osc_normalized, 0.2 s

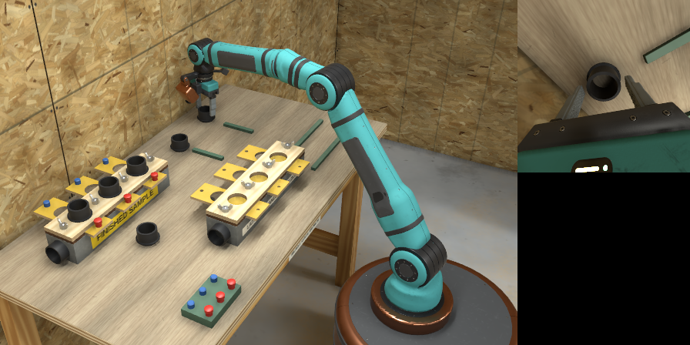R 939 -259 44, 0 1 -100, -92 39 0, 74. Base. Camera -120 1549 1157, 35 -75 -56, -91 -42 -1

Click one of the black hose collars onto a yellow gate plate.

[0.002, -0.007, -0.062, 0.000, 0.000, 0.000, -0.34, 0.000, 0.000, 0.000]
